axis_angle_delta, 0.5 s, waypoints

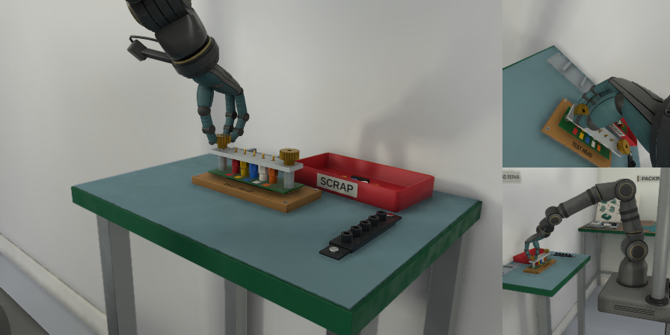R 492 149 74, 1 2 -100, 100 -8 1, 19, tips 12 23 104, 20 53 105, 5 55 105. Base. Camera 39 -319 206, 72 64 -27, 67 -74 0

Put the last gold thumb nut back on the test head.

position: 0.3 -0.4 0.0; rotation: 0.01 0.01 -1.00 67.2; gripper: 0.4; thumb: 0.1 1.2 -0.4; index: -0.1 -0.6 -0.2; middle: 0.0 -0.9 -0.3
base: 0.0 0.0 0.0
